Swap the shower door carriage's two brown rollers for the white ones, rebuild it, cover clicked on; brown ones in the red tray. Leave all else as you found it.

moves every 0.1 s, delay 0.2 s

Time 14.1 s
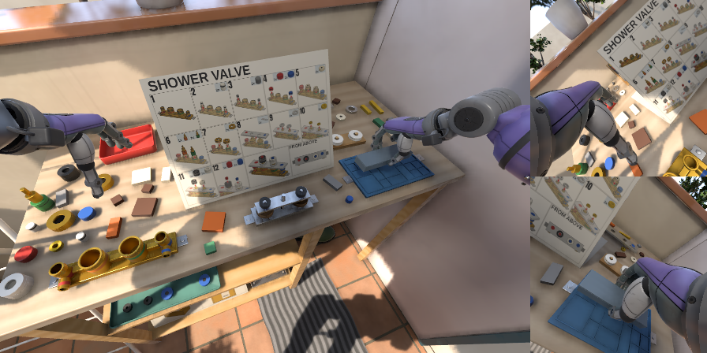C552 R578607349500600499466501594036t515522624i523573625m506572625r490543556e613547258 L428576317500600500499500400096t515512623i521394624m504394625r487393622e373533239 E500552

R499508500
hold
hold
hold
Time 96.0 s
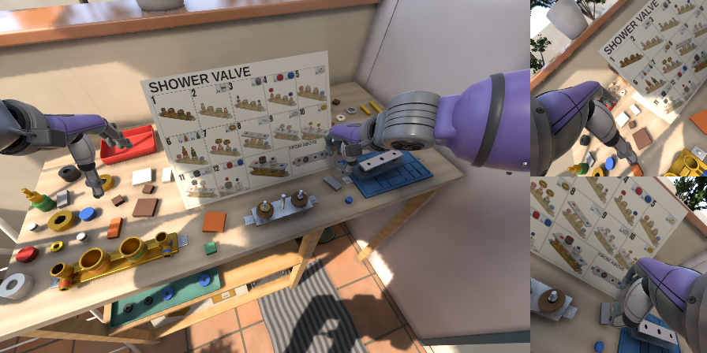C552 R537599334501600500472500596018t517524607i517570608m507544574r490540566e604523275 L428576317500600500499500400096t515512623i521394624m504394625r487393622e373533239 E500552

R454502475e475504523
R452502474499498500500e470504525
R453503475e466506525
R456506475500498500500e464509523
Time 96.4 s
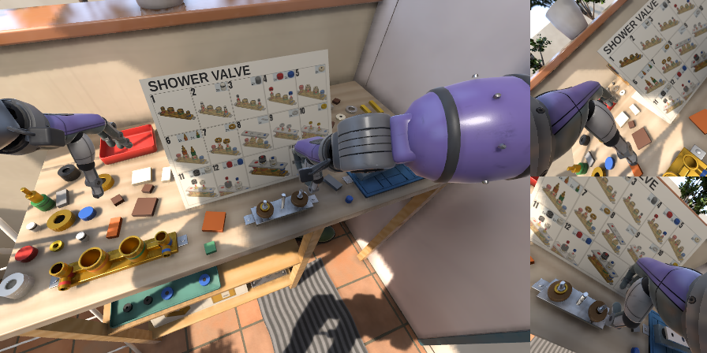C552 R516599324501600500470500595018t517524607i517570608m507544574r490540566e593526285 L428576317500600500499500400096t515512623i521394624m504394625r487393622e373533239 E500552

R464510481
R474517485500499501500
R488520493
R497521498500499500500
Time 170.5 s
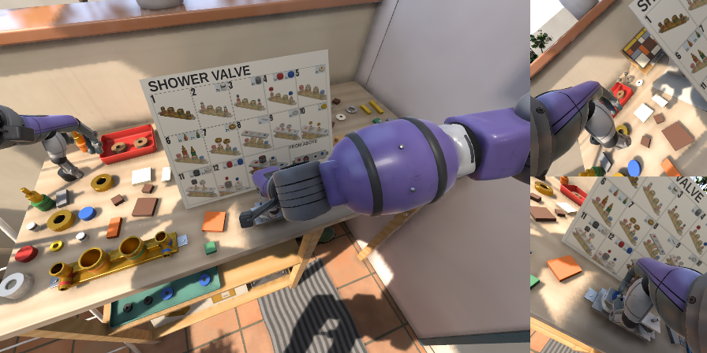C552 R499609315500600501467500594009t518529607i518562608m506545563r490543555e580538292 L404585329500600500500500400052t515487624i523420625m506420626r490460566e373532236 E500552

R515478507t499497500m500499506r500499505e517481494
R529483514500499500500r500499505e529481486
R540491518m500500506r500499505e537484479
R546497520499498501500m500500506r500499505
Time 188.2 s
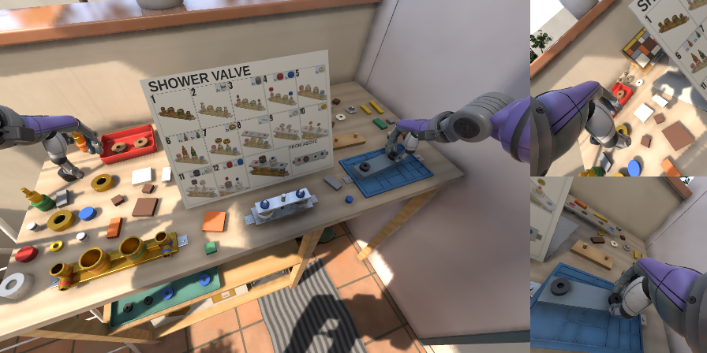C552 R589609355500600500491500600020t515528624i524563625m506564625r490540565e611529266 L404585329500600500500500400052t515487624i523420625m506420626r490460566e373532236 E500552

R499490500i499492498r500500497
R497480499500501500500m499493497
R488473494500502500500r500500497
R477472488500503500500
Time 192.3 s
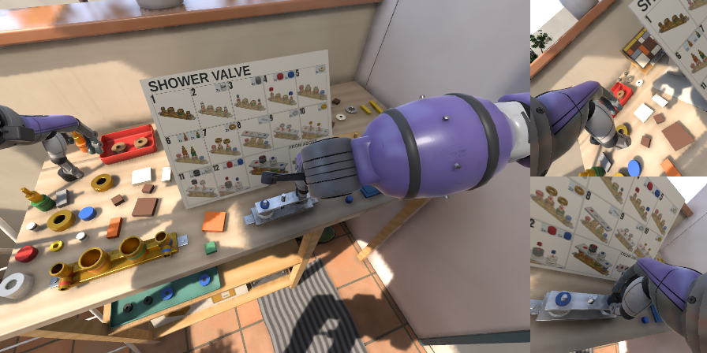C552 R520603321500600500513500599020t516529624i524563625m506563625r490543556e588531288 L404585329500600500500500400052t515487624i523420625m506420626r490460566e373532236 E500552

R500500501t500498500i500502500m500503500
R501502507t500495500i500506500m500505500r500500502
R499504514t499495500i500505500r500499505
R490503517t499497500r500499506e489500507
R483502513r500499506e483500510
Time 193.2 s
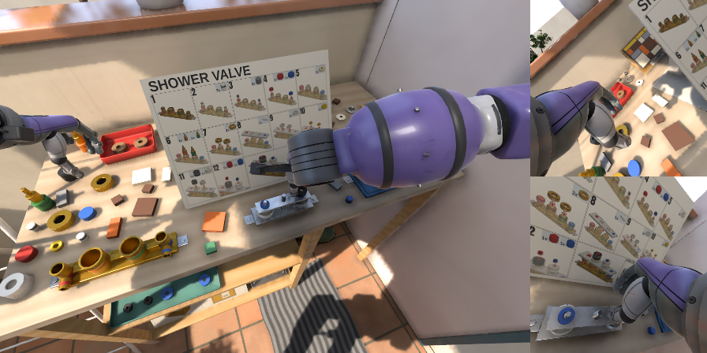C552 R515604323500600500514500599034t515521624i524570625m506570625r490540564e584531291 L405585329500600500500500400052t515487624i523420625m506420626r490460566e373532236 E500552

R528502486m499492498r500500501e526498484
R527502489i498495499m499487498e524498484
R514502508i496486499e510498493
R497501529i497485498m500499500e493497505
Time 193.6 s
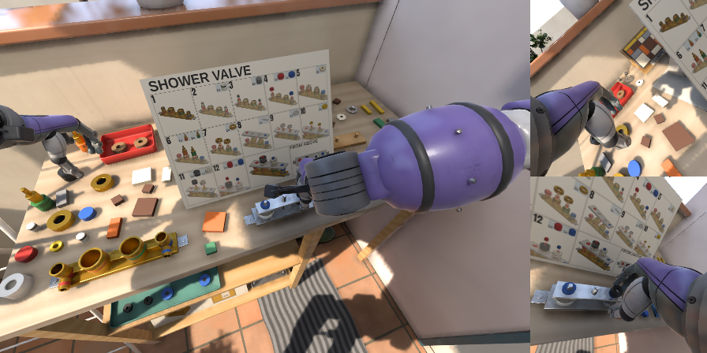C552 R524603315500600501514499599039t515524624i527583626m506572625r490540566e593530285 L405585329500600500500500400052t515487624i523420625m506420626r490460566e373532236 E500552

R486500531i499495500m500502501e484498511
R482500521i500501500e482500512
R479500513t501501500e481502512
R477500508t507507500e479502512
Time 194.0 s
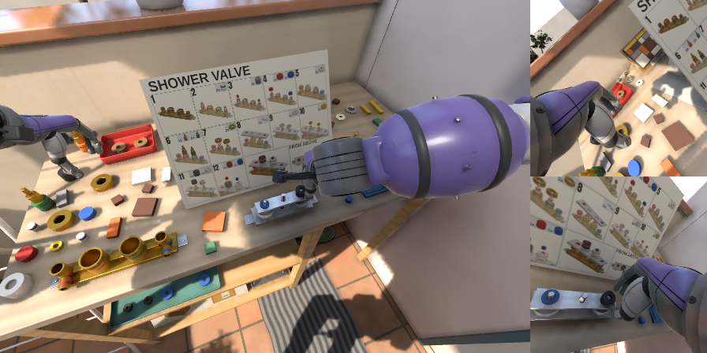C552 R523604325501600499514500599034t511520625i523568625m506570625r490540566e588530288 L404585329500600500500500400052t515487624i523420625m506420626r490460566e373532236 E500552

R483500490t511513500e488502507
R495500470t508515499e500504500
R511500469t502504499e512502493
R522500481t499499500e521499488
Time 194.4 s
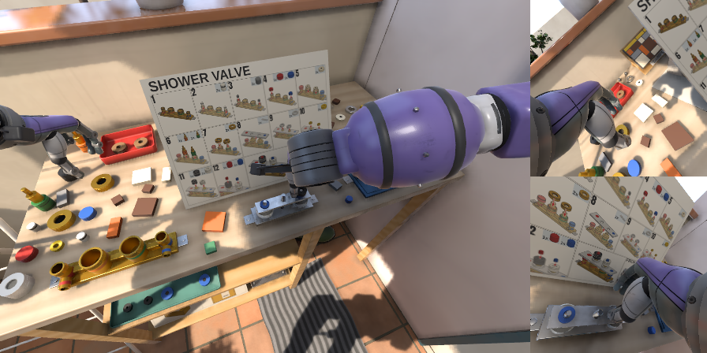C552 R515604323500600500514500599032t516523625i523570625m506570626r490540566e584531291 L405585329500600500500500400052t515487624i523420625m506420626r490460566e373532236 E500552

R528502486t497497500m499492498e526498484
R526502489m499488497e525499484
R514502507i497485499e511498493
R498502528i498485498m500499499e494496505
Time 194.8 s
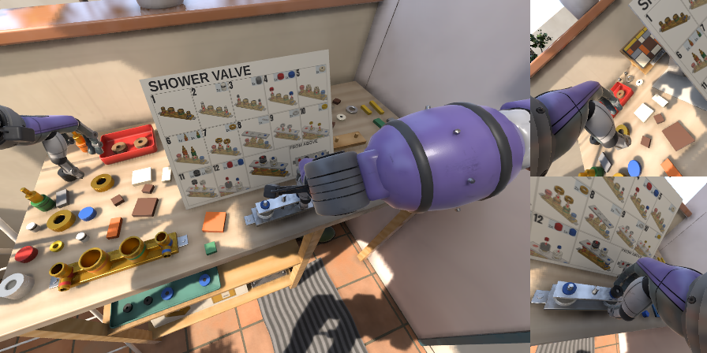C552 R524604316500600501513499599039t516524624i526583626m506572626r490540566e593531285 L405585329500600500500500400052t515487624i523420625m506420626r490460566e373532236 E500552

R487500532i500493499m500501500
R482500521i500501500
R479500513m500501501
R477499508t508507500
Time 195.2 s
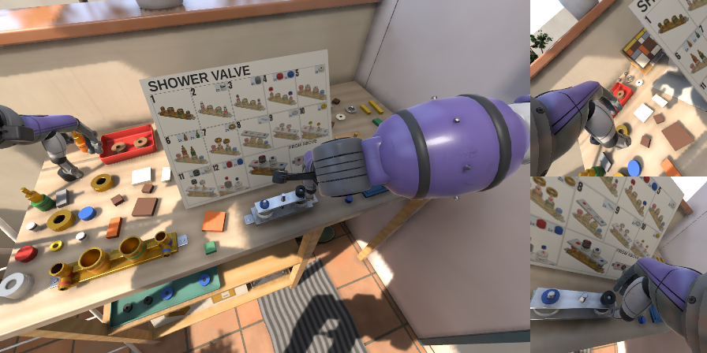C552 R523604325501600499514500599033t511520624i523567624m506569625r490540566e588530288 L404585329500600500500500400052t515487624i523420625m506420626r490460566e373532236 E500552

R483499490t511514500e488501507
R495501470t508515499e498501501
R511500468t501503500
R522500482t498499500
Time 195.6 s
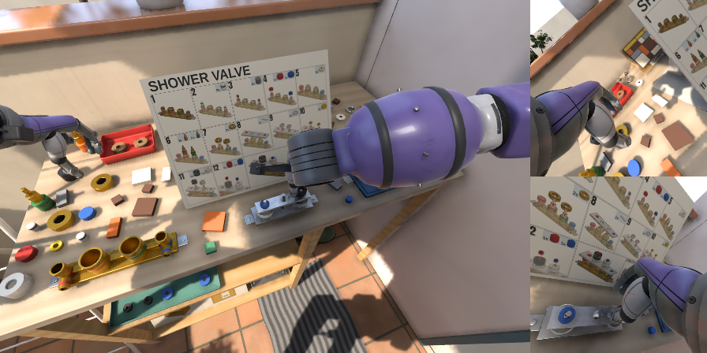C552 R515604320500600500514500599030t517525624i523570625m506570626r490540566e584531291 L405585329500600500500500400052t515487624i523420625m506420626r490460566e373532236 E500552

R529502486
R528503489t498498500i499496500m499488497
R515502507i497486499m500493498e511496493
R498501528t500499500i498485498m500499499e494495505
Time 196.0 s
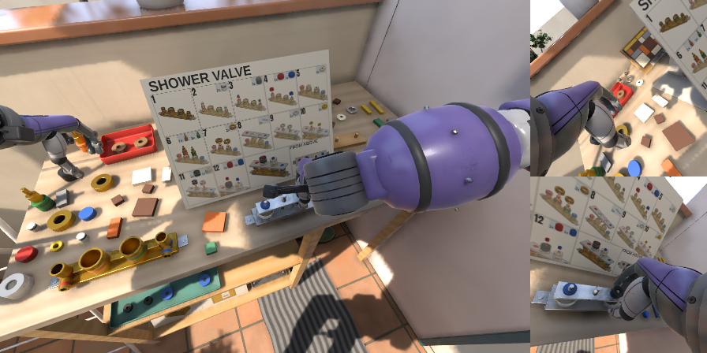C552 R525604315500600501514499599037t515524624i525581626m506571626r490540566e593531285 L404585329500600500500500400052t515487624i523420625m506420626r490460566e373532236 E500552

R487500531i500495499m500501500e485496511
R482501521i500501500e483499512
R479499514e481501512
R477499512t507507500e479502512
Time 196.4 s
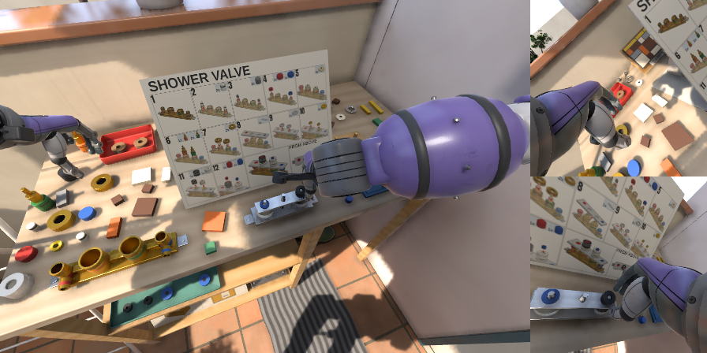C552 R523605324501600499514500599034t511520624i523567625m506570625r490540566e588529288 L404585329500600500500500400052t515487624i523420625m506420626r490460566e373532236 E500552

R483500510t510514500
Rt506515499
Rt501504499
Rt499499500
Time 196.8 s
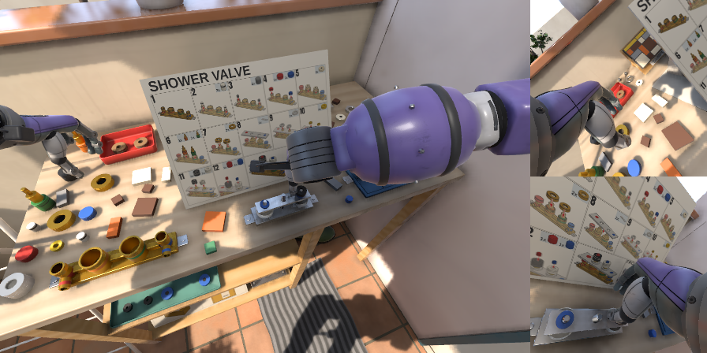C552 R515604329501600500514500599032t516523625i523570625m506570625r490540566e582530292 L405585329500600500500500400052t515487624i523420625m506420626r490460566e373532236 E500552

hold
R500500500
R500500489t499499500
R500499470
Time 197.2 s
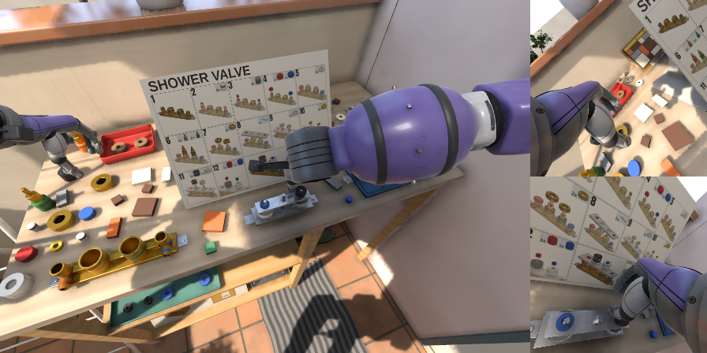C552 R515604329500600500514500599031t516524624i523570625m506570625r490540566e582530292 L404585329500600500500500400052t515487624i523420625m506420626r490460566e373532236 E500552

R506499464e510502495
R517500475e517497491
R525502486
R529502486m498488498
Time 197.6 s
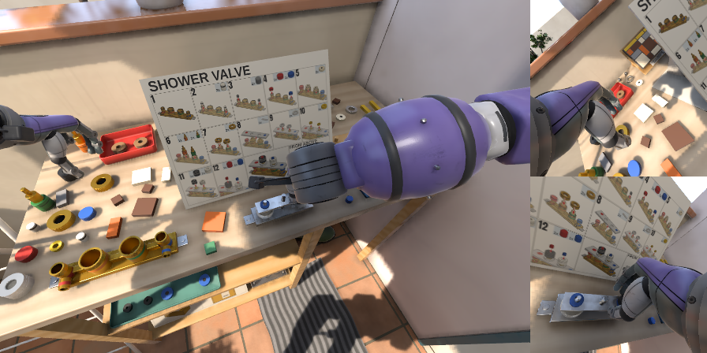C552 R518604318500600501513499599037t515523624i523570625m508580627r490540566e586530290 L404585329500600500500500400052t515487624i523420625m506420626r490460566e373532236 E500552

R523502496m499488497
R506503519i497484498m500496499
R491501533i499489498m500501500e488496509
R484500526i500498500e483496512
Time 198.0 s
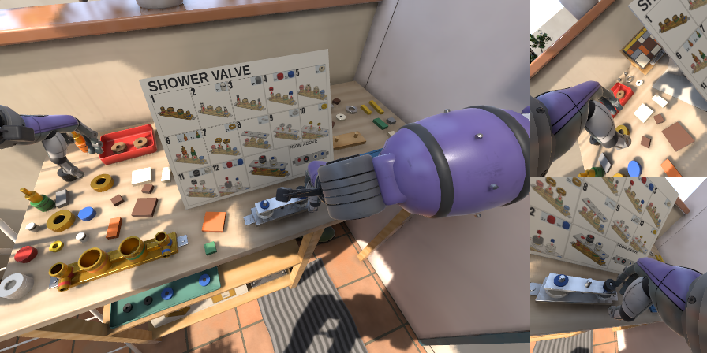C552 R526604317500600500514500599032t515523624i524573625m506568624r490540566e592530286 L404585329500600500500500400052t515487624i523420625m506420626r490460566e372532236 E500552

R480499516i501502501m500502501e479499513
R476499513e478501513
R479499501t509510500e484504509
R489500478t509516499i500501500e495504503
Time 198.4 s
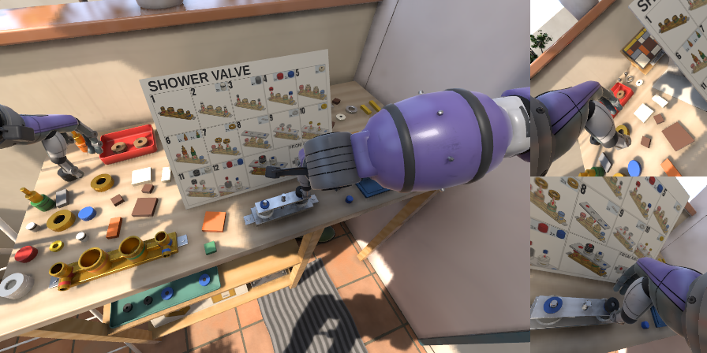C552 R519604326501600499513501599042t507513624i524569625m506570625r490540566e584529291 L404585329500600500500500400052t515487624i523420625m506420626r490460566e372532237 E500552

R504501466t503508499e506502497
R517500476t500501500e517499491
R525501485t498498500e524499486
R529502486m499489497e527498483
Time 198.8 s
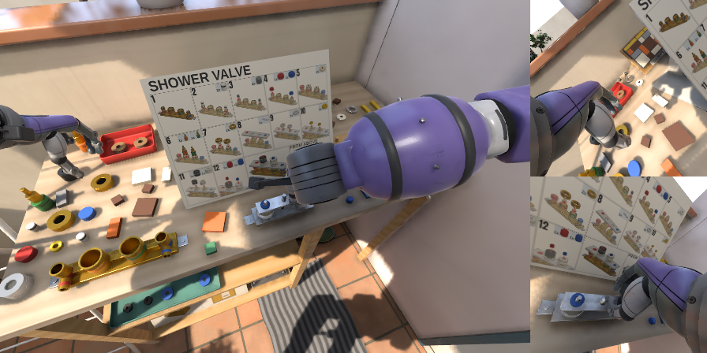C552 R516604318500600501513499599033t517526624i524570625m507577627r490540566e586530290 L404585329500600500500500400052t515487624i523420625m506420626r490460566e373532236 E500552

R523502497t499498500i497491499m499487497
R507502519i496484499m500496499
R492501532i498487498m500501500
R484500525i500497500e484499511
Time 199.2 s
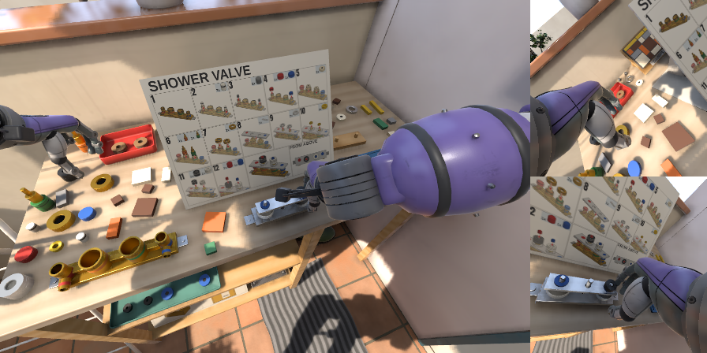C552 R525604317500600500514500599032t515524624i524574626m506568625r490540566e592529286 L404585329500600500500500400052t515487624i523420625m506420626r490460566e372532236 E500552

R481500516i501502500e481499512
R477499513t504504500e478499513
R479499500t509511500e482501510
R489500478t509516499e495504503
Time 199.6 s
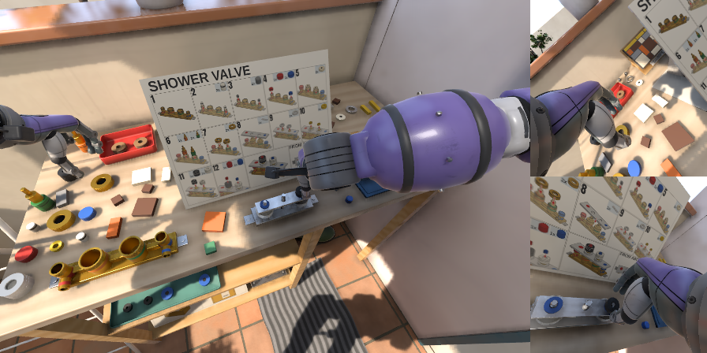C552 R518605327500600499513501599044t509511624i524569625m506570625r490540566e584529291 L404585329500600500500500400052t515487624i523420625m506420626r490460566e372532237 E500552

R503501466t503508499e507502497
R518500475t500501500
R525500486t498498501
R529502486m498489498
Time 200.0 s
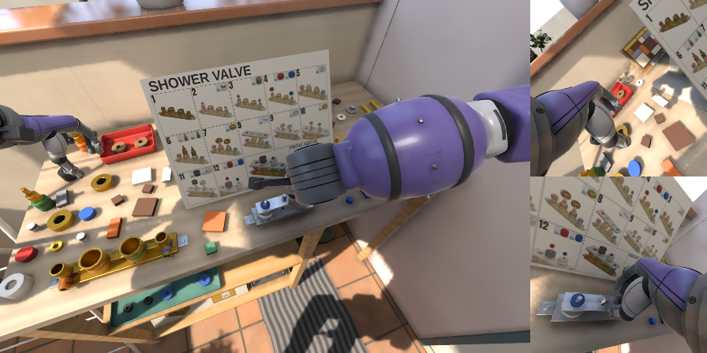C552 R516604318500600501513499599033t517526624i524570625m507578626r490540566e586530290 L404585329500600500500500400052t515487624i523420625m506420626r490460566e373532236 E500552

R522502496i497492499m499487498
R506502519i496484499m500496500e502497499
R490501532i498487499m500500501e488496509
R483500526i500496500e482497512
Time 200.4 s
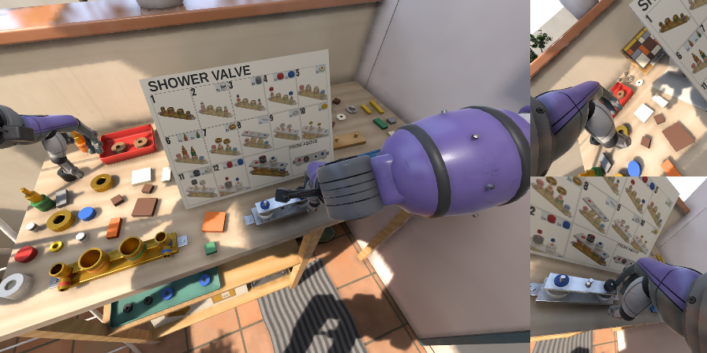C552 R525605319500600500514500599031t515523625i523572625m506568625r490540566e592530286 L404585329500600500500500400052t515487624i523420625m506420626r490460566e372532237 E500552

R481500514i501501500m500502500e481499512
R477499511i501504500
R480499510t507510499
Rt508513499
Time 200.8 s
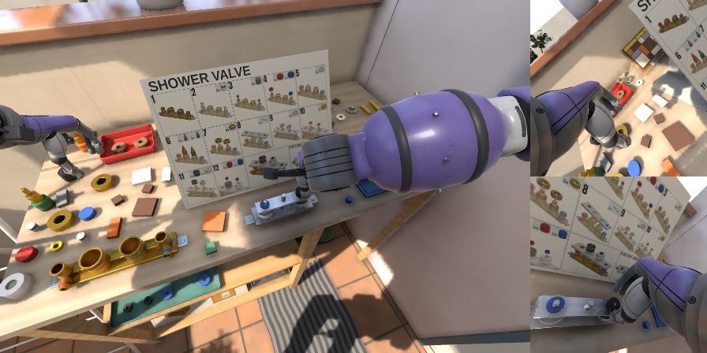C552 R519605326501600499513501599040t509514625i523568625m506570626r490540566e584529291 L404585329500600500500500400052t515487624i523420625m506420626r490460566e372532237 E500552

Rt503505499
Rt499500500
Rt498498500
hold
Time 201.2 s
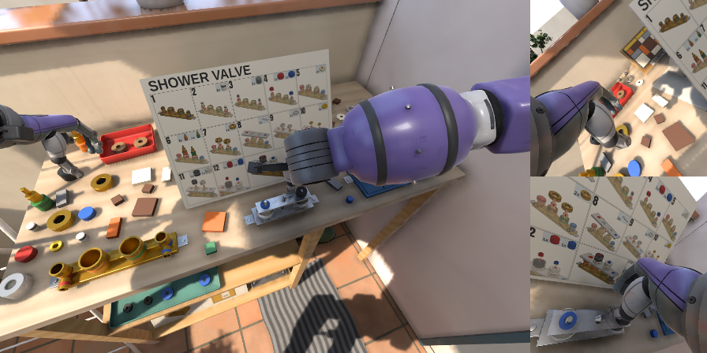C552 R515604328500600500514500599030t517526624i524570625m506570625r490540566e581529292 L404585329500600500500500400052t515487624i523420625m506420626r490460566e372532236 E500552

R500500497
R502500482
R505500467e508501496
R513500472e513499493
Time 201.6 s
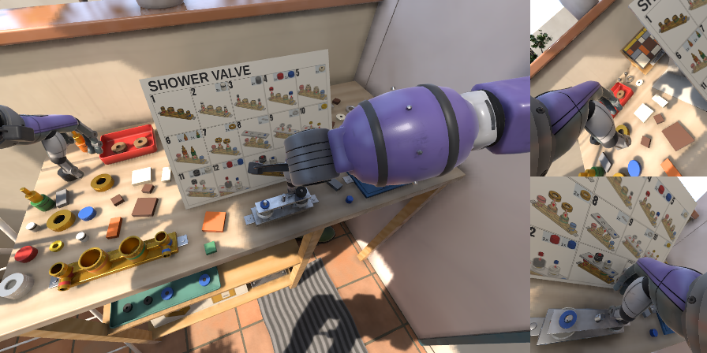C552 R515604326500600500514500599032t515524624i524570625m506571625r490540566e582530292 L404585329500600500500500400052t515487624i523420625m506420626r490460566e373532236 E500552

R521500486e522498488
R527502489m499492498e525498485
R527502491m498488497
R514502508i496489499
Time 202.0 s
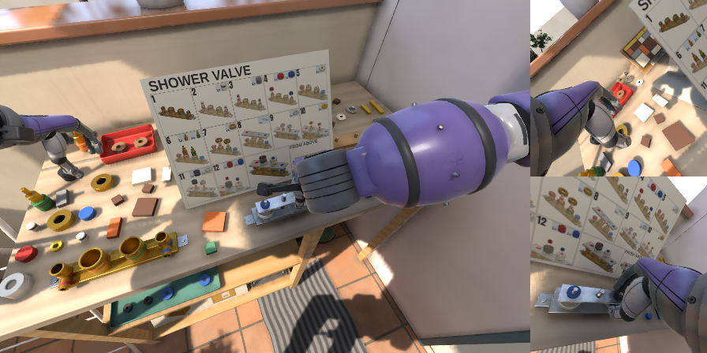C552 R520604317499600501513499599039t515523624i527576626m507578627r490540566e590529287 L405585329500600500500500400052t515487624i523420625m506420626r490460566e373532236 E500552

R497501526i497486499m500499500
R485500528i499495499m501502501
R481500519i500499500e482499512
R479499512i500502500e478497513
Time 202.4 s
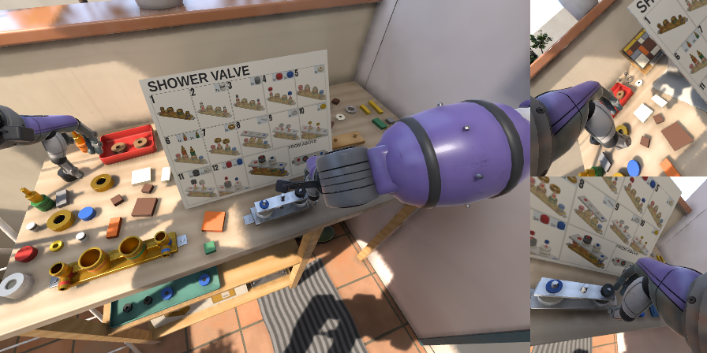C552 R524605323500600500514500599030t515523624i523569625m506568625r490540566e589529288 L404585329500600500500500400052t515487624i523420625m506420626r490460566e372532236 E500552

R477499508t508507500
R485499490t512512500
R498500472t509513499
R514500472t501503500
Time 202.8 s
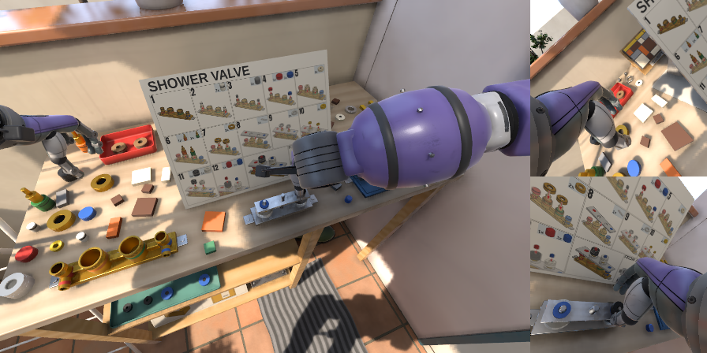C552 R515605326500600500513500599036t513519625i523570625m507570625r490540566e582529292 L404585329500600500500500400052t515487624i523420625m506420626r490460566e372532236 E500552

R522500485t498499500e522498488
R527502489m498493498e524495486
R527502490i499497500m498489497e521496486
R518503502t499499500i496490499m498490497e513499492
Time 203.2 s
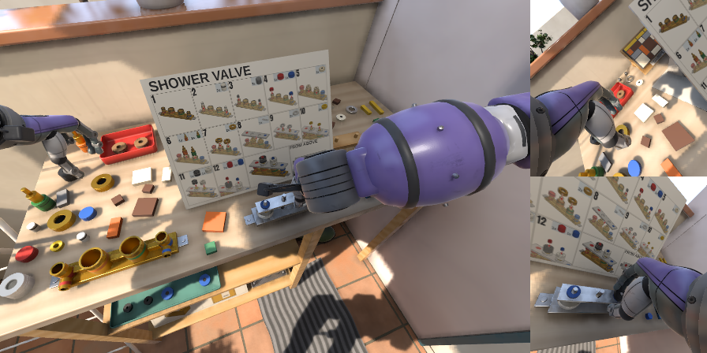C552 R521604317499600501512499599039t516524624i527579626m507577627r490540566e590529287 L405586329500600500500500400052t515487624i523420625m506420626r490460566e373532236 E500552

R500501516i497486499m500498500e496498503
R486501517i499493499m500501501e486499510
R481500510500496500500i500499500m501502501e487499509
R488500503500477500500i500502500e506495496
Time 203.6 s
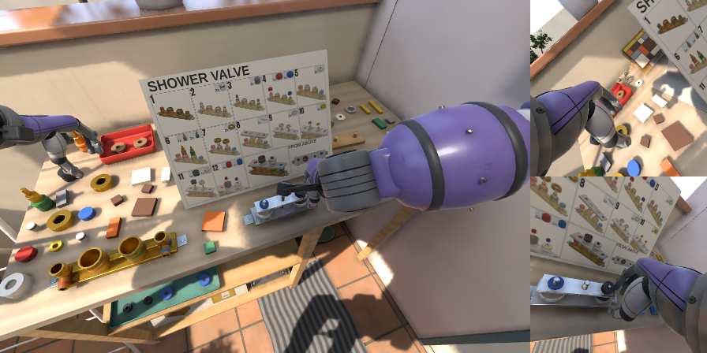C552 R524605320500600500514500599030t515524624i523569625m506568624r490540566e589529288 L404585329500600500500500400052t515487624i523420625m506420626r490460566e372532236 E500552

R497500501500460500500m500501500e523489484
R501499500501469501500i500502500
R501499500501488501500
hold
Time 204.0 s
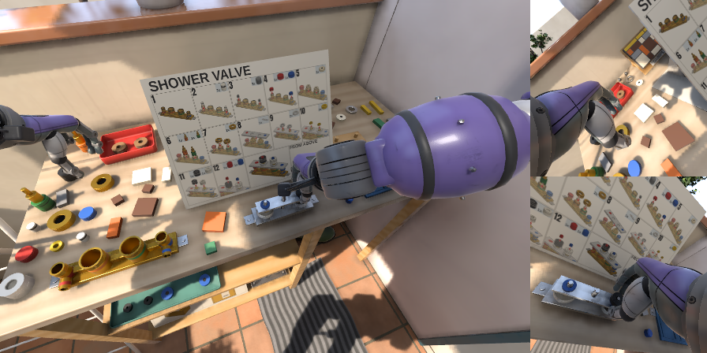C552 R520605322500600500474500597032t515523624i523570625m506570625r490540566e594526284 L404585329500600500500500400052t515487624i523420625m506420626r490460566e372532236 E500552

hold
Rt500503500i500498500m500498500
Rt500505500i500496500m500495500
hold
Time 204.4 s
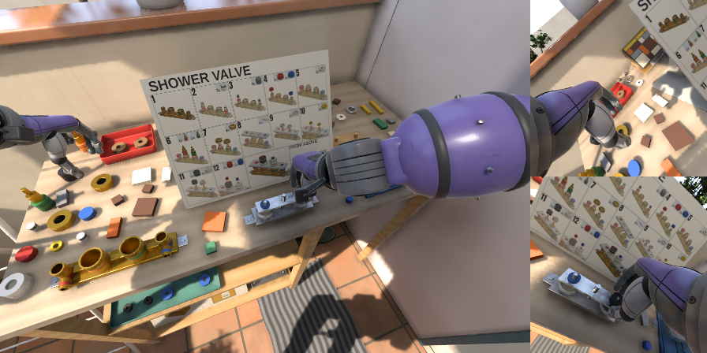C552 R520605322500600501472499596032t515523624i523570625m506570625r490540566e595526284 L404585329500600500500500400052t515487624i523420625m506420626r490460566e373532236 E500552

Rt500504500i500496500m500495500
Rt500499500i500496500m500495500
Ri500496500m500495500
Ri500496500m500498500
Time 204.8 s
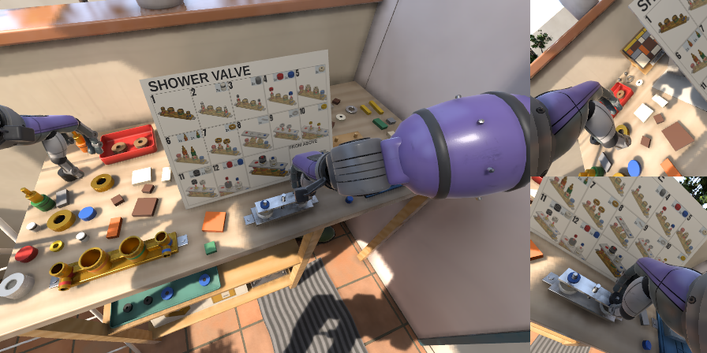C552 R520605322500600501472499596023t515527624i523566625m506565625r490540566e595526284 L404585329500600500500500400052t515487624i523420625m506420626r490460566e373532236 E500552

Ri500495500m500501500
Rt500501500i501500500m500499500
Rt501511498i499496499m500494498r500500499
Rt502519495i499492497m500490496r500500497
Rt501516495i499492497
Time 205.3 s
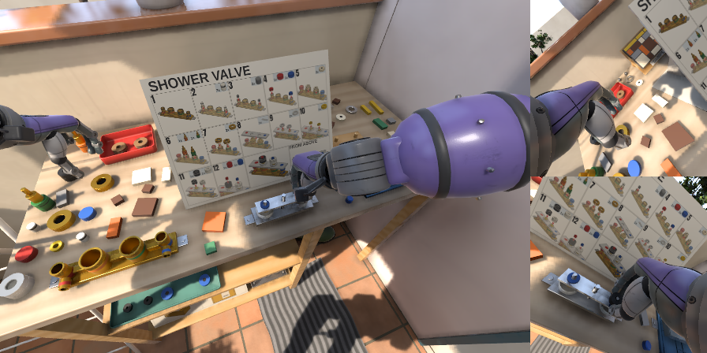C552 R520605322500600501472499596021t515527624i524562626m506562626r490540566e595526284 L404585329500600500500500400052t515487624i523420625m506420626r490460566e373532236 E500552

R500500500500502500500t501518495i499491497m499491496r500500497
R499500500500512500500r500500497
R499500500500522500500t501518494m499491496e485505511
R500500500500527500500t502519494m500490496r500500497
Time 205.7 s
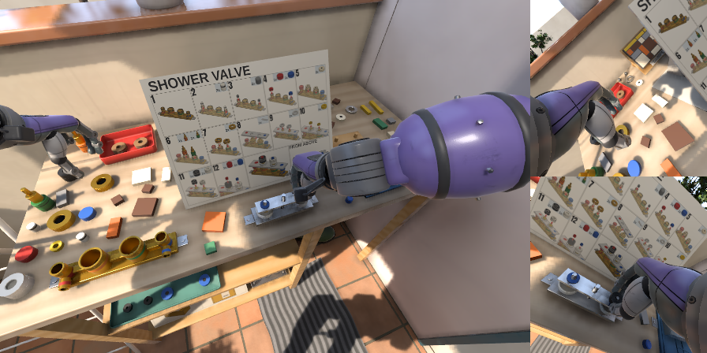C552 R520605322500600501479499598018t514529624i524561625m506561625r490540562e594527285 L404585329500600500500500400052t515487624i523420625m506420626r490460566e372532236 E500552

R500500500500528500500t505520494i498491497r500500497
R501500500500528499500t507522492m500487494e479508513
R501500500500528499500t510524491i498490496m499485493r500501498
R501500500500528500500r500501498
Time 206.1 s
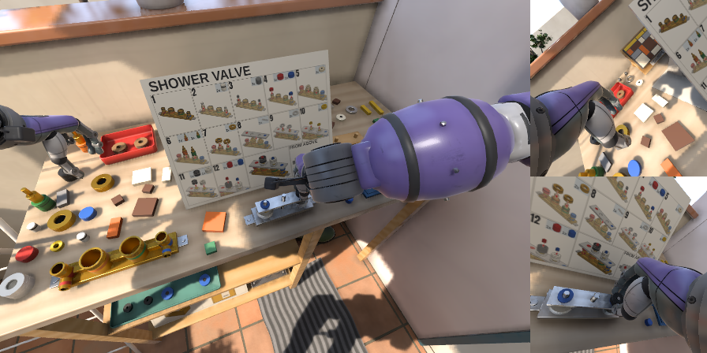C552 R520605322500600501525499597017t510529623i524560625m507562626r490540558e586530290 L404585329500600500500500400052t515487624i523420625m506420626r490460566e373532236 E500552

R501500500500527500500t511524492e478506510
R500500500500493500500
Rt514524492i497491497r500501499
hold
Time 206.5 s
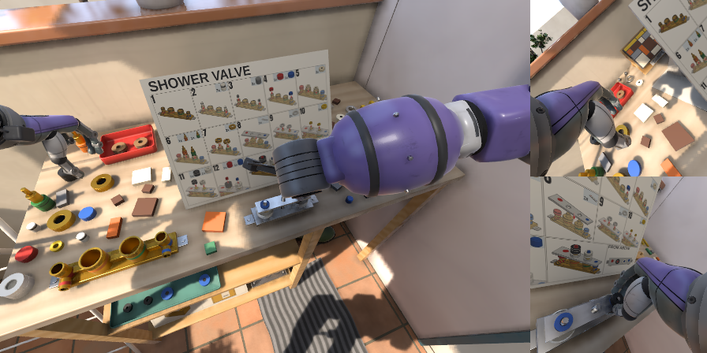C552 R520605322500600500540500592016t508529623i525559624m506562625r490541557e581532292 L405585329500600500500500400052t515487624i523420625m506420626r490460566e373532236 E500552

R500500500
Rt512525491i497490496r499501500
Rt508517495i498493497m500491496r500501500
R500500500500500500500t502504499i500498499m500498499r501500500
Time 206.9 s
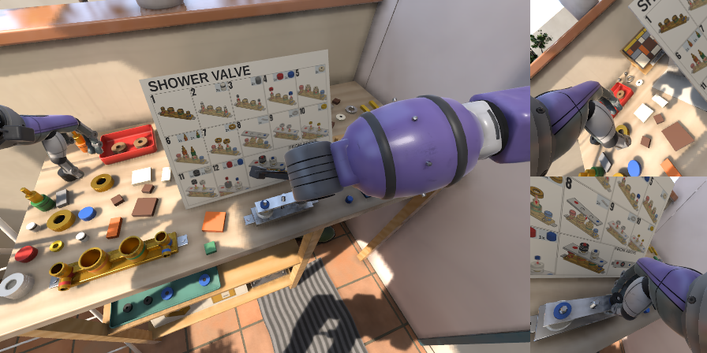C552 R520605322500600501533499594017t511529624i524560625m506562625r490543556e583531292 L404585329500600500500500400052t515487624i523420625m506420626r490460566e373532236 E500552

Rt500499500i500501500m500501500r501499500
Rt500499500i500502500m500501500r500499500
R500497500t501498500i500502500m500502500
R500487500t501498500i500502500m500502500
R504479502500499500500t502494500i500508500m500507499r500499502
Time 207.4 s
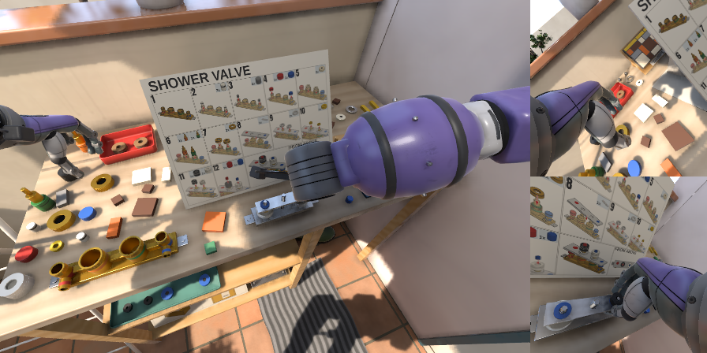C552 R520605322500600501533500594022t510527624i525562625m506564626r490542556e583531292 L404585329500600500500500400052t515487624i523420625m506420626r490460566e373532236 E500552

R516479508500495500500t503493501i499511501m500508500r500499505
R529486514500490500500t503495501i499509501m500507500r500500507
R539492520500486500500r500499506e540489471
R544497522500485500500t502500500i500501500r500499505e539492467
